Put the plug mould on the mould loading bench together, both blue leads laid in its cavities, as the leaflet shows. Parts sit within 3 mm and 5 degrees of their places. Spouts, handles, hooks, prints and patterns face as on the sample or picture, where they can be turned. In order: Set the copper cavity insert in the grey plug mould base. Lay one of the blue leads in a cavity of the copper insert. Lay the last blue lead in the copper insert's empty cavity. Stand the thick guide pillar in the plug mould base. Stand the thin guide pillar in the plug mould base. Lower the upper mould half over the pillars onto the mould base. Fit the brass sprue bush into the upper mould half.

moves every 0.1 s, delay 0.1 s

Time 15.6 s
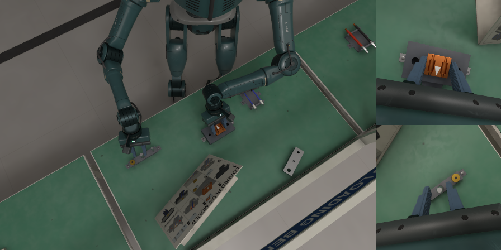C573 R465757295507590458401500484031e434723387 L545769326522590463416499446046e602713375

hold
hold
L500500500
L500500500500500501511
hold
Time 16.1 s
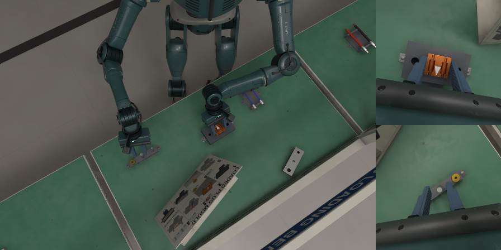C573 R465757295507590458401500484031e434723387 L545769326523590463416499446046e602714375

hold
hold
L501498501
L501490501
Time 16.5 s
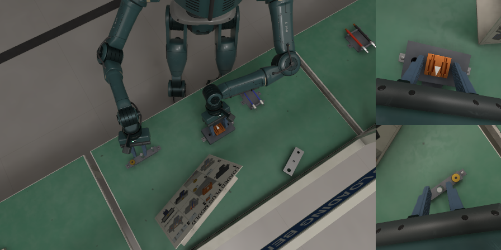C573 R465757295507590458401500484031e434723387 L545769326522590463416499446057e602714375

L503481503500500500464
L513481513e519488499
L524486525e531486502
L532492532501500500500
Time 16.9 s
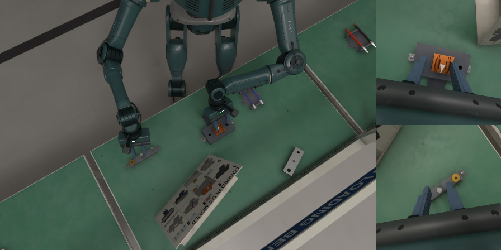C573 R465756295507590458401500484031e434722387 L549762330522590463416498446043e606711374

L533499535
L533502535
L534502536501499500500
L535502536
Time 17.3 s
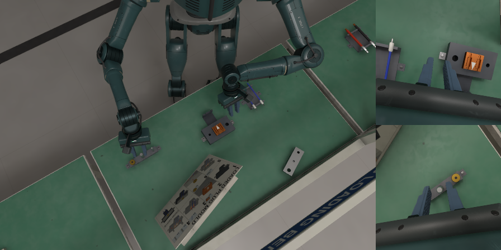C573 R465757295507590458401500484031e434723387 L563761345521591463415498447021e622709380

L534503535502500500500
L531504533
L527506528
L520510520
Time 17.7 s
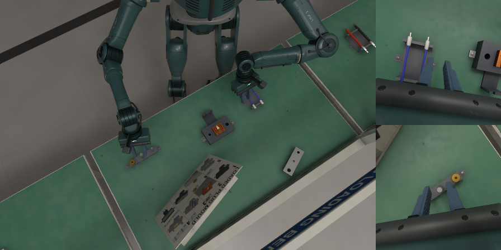C573 R465756295507590458401500484031e434723387 L576763360521591465416499447021e637708392

L511512511
L504508504
L501503501
hold
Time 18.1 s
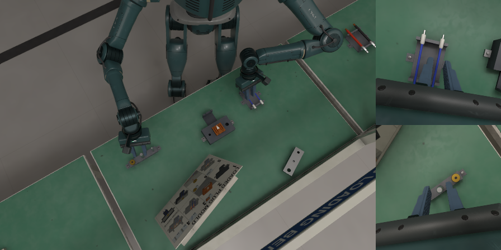C573 R465757295507590458401500484031e434723387 L580766364521591465416499446021e642708398

hold
L500508500500500501500
L500515499e499502501
L500518500
L500515499
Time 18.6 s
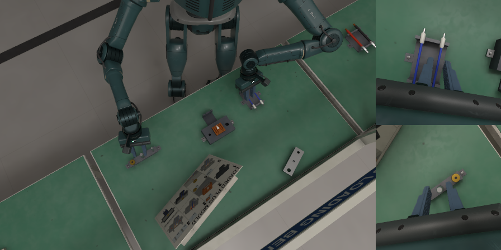C573 R465756295507590458401500484031e434723387 L580770364521591465416499446021e642709398

L500509500
hold
hold
L500500500500500500479
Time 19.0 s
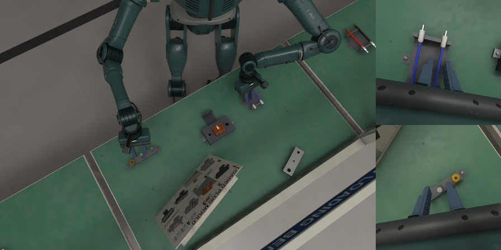C573 R465756295507590458401500484031e434722387 L580774364521591465416498446021e641710398

hold
hold
hold
hold
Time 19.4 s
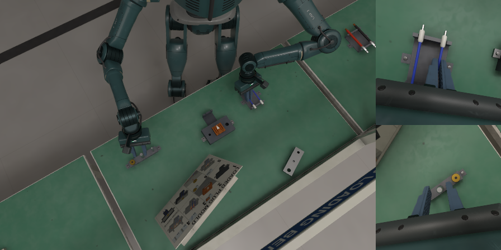C573 R465757295507590458401500484031e434722387 L580774364521591465416498446004e641710398

hold
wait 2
L498490499
L494481496
L481480488
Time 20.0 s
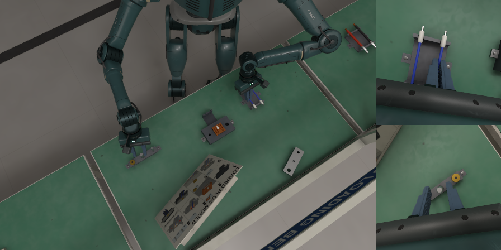C573 R465756295507590458401500484031e434722387 L580771363520591465416498446004e641710398

L469485481
L462490476
L459494475e461505471
L459497474e460503473
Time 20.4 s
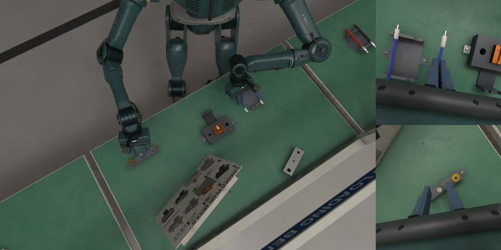C573 R465757295507590458401500484031e434722387 L567765355521592465416499446004e631711389

L458498474e459496473
L458498474e459490474
L459497474
L462499476
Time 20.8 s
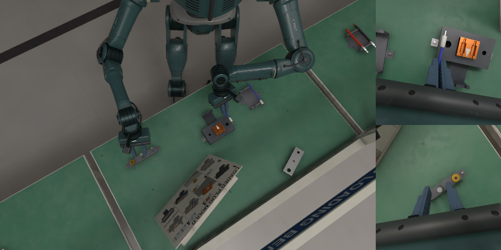C573 R465756295507590458401500484031e434722387 L549764343521591466416499446004e613710376

L466502478
L476507485
L487510492
L495508497
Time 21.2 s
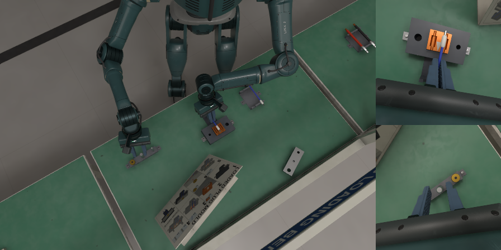C573 R465757295507590458401500484031e434723387 L537766335521592466416499446004e598709372

hold
hold
hold
L500501500
L500504500500501500500
